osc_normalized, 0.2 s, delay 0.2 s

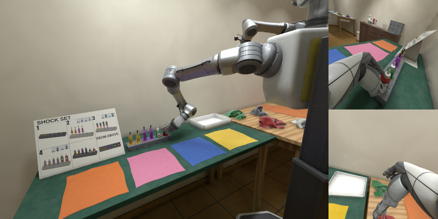R 561 31 498, 0 0 -100, 100 0 0, 104, tips 9 -10 133, 25 112 135, 7 113 135, -11 113 131. L 450 583 73, 25 73 -64, 95 -32 0, 15, tips 15 -28 134, 17 -69 136, 7 -48 68, -11 -47 61. Base. Camera -537 626 482, 97 -4 -25, -6 -100 -6

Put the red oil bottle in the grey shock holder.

[0.000, 0.000, 0.000, 0.000, 0.000, 0.000, -1.00, 0.000, 0.000, 0.000, 0.000, 0.000, 0.000, 0.000, 0.000, 0.000, 0.000, 0.000, 0.000, 0.000, 0.000, 0.000, 0.000, 0.000, 0.000, 1.00, 0.000, 0.000, 0.000, 0.000, 0.000, 0.000, 0.000, 0.000, 0.000, 0.000, 0.000, 0.000, 0.000, 0.000, 0.000]
